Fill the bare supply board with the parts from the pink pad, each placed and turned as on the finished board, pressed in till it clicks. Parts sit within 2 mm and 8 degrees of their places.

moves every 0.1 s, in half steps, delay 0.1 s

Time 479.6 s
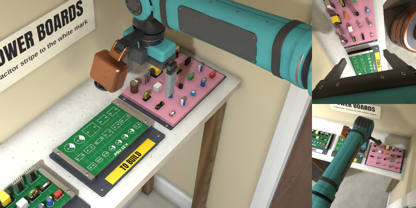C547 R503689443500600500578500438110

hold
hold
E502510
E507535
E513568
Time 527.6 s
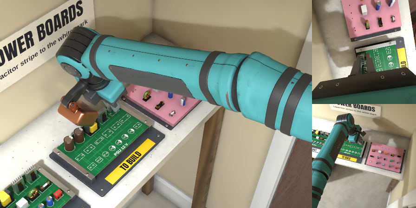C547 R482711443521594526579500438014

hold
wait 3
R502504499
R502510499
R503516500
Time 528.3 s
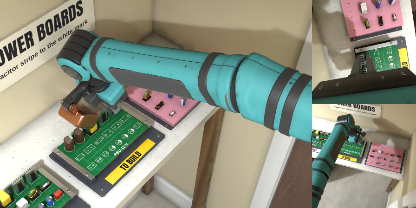C547 R482712443521594526579500438014

R503520500498500501500
R502520503
R501518502
R501508502
R500496500500500500500
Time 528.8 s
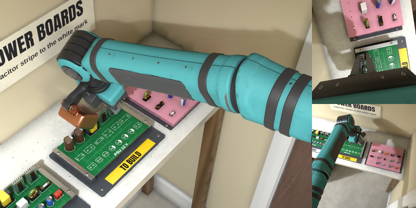C547 R482713443521594526579500438014

R500494497
hold
hold
R502494499501500502510
R502494499501500502508
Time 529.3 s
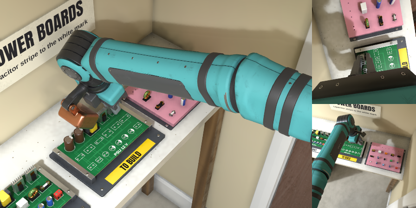C547 R482713443521594526579499438014

hold
hold
R500494500
R500478500
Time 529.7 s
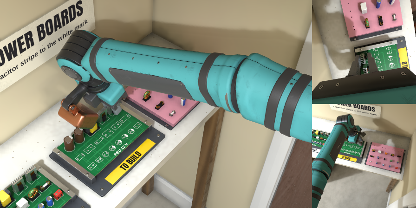C547 R482712443521594526579500438022

R504460502
R515448509497500502500
R529448523495500504500
R550462545489500509500
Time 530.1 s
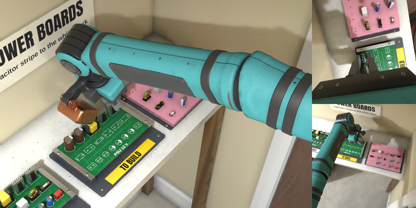C547 R482707443520594526579500438022

R569480562484500512500
R585496576481500515500
R590508579480500516497
R590518579480502516500
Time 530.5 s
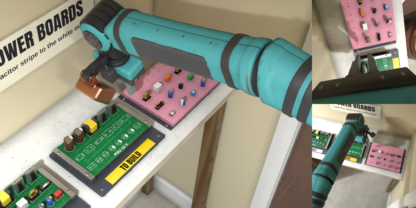C547 R492703453515597518579500438022

R589526578480502516500
R584528574481500515500
R577528569486500514500
R561524554489500512500
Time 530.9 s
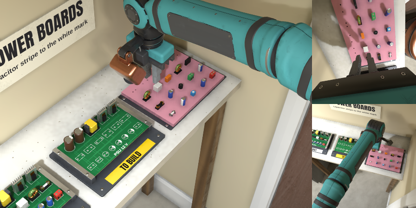C547 R507707466505600506578500438019

R543522538492500506500
R523514520495500504500
hold
hold
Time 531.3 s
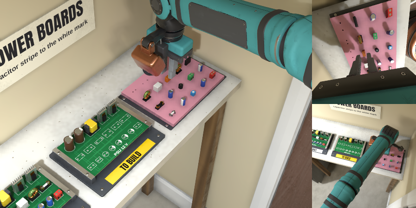C547 R515711474500600500579500438019

hold
hold
R500508497
R500518497
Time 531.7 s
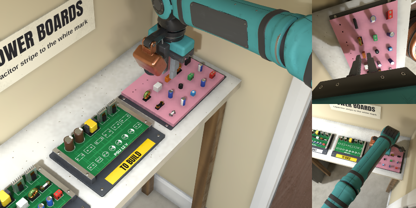C547 R516712474500600500578500438019

R502524499
R500520500
R502512499
R500504497
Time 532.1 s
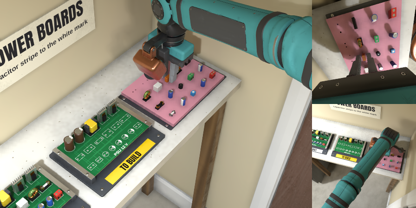C547 R516716474500600500578500438019

hold
hold
R500498497500500500482
hold
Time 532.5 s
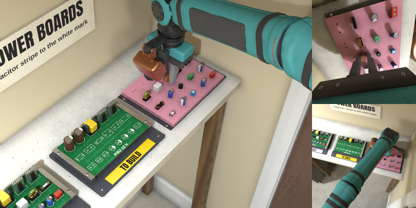C547 R516716474500600500578500438015

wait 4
R502488499
R499476496
R490464485
R477458467
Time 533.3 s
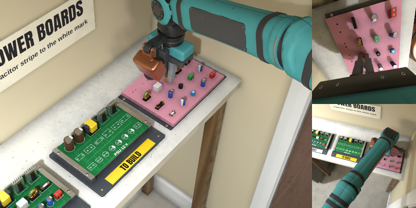C547 R516715474500600500578500438008

R457460442
R440464417
R427470402
R424476394
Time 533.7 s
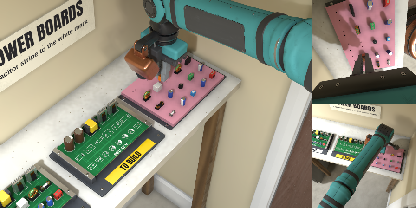C547 R510709466500600500578500438008

R423484393
R424490394
R424494394
R422498396
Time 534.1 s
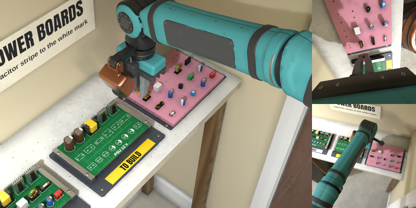C547 R497706449500600500578500438008

R422504396
R422506396
R424508394
R424508394
